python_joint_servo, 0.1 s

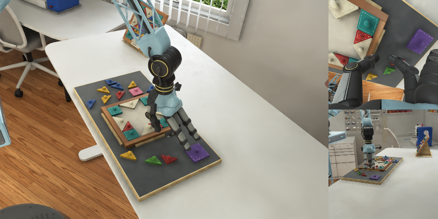R joints -19 46 -38 116 49 32 12, 642 -133 89, 3 -5 -100, 42 -91 6, 20, tips 0 -23 176, 30 122 159, 0 20 178, -30 122 159. Torso joints 622. Base. Camera 229 -751 822, 42 63 -65, 87 -49 8
arm.servo_j([-0.324, 0.807, -0.665, 2.016, 0.859, 0.563, 0.212])
arm.gripper.move(0.020)
arm.move_thumb(0.000, -0.023, 0.176)
arm.move_index(0.030, 0.122, 0.159)
arm.move_middle(0.000, 0.020, 0.178)
arm.move_ring(-0.030, 0.122, 0.159)
torso.move(0.622)
base.move(0.000, 0.000, 0.000)

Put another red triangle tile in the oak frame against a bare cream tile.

arm.servo_j([-0.201, 0.785, -0.614, 2.024, 0.832, 0.531, 0.000])
arm.move_index(0.030, 0.125, 0.156)
arm.move_ring(-0.030, 0.124, 0.157)
